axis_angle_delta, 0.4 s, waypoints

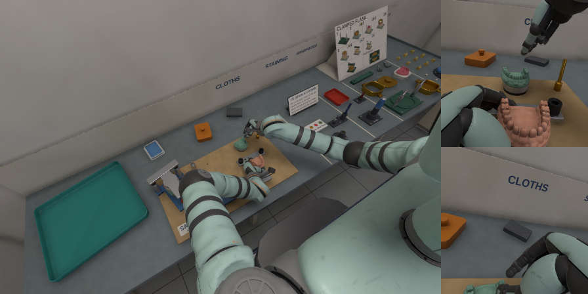R 550 -115 105, 25 40 -88, 86 -52 0, 5, tips 13 27 104, 13 52 105, 6 37 62. L 425 -94 31, 22 -73 -65, -95 -30 2, 48, tips 16 -8 105, 21 -69 105, 9 -68 104. Base. Camera 63 234 827, 54 -24 -80, -50 -86 -8

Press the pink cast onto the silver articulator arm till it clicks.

right position: 0.0 0.0 0.0; rotation: -0.97 -0.24 0.04 0.1; gripper: 0.5; thumb: 0.0 0.0 0.0; index: 0.0 0.0 0.0; middle: 0.0 0.0 0.0
left position: 0.0 -0.1 0.2; rotation: -0.29 0.94 -0.20 1.0; gripper: 5.4; thumb: 0.2 0.4 0.0; index: 0.1 -0.4 0.0; middle: 0.2 -0.3 0.0
base: 0.0 0.0 0.0
